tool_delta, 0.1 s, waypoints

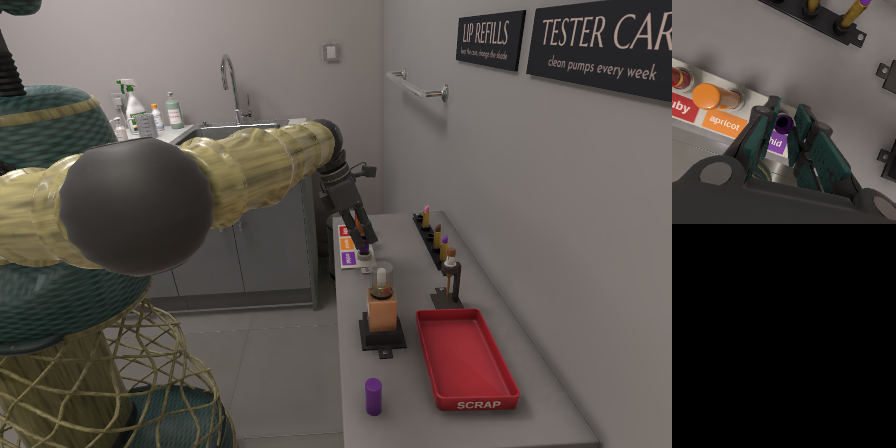R 39 406 772, 34 94 4, 14 -1 -99, 21. Camera 473, -2 44 90, 100 5 0

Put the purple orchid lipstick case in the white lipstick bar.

R501496503501500500479
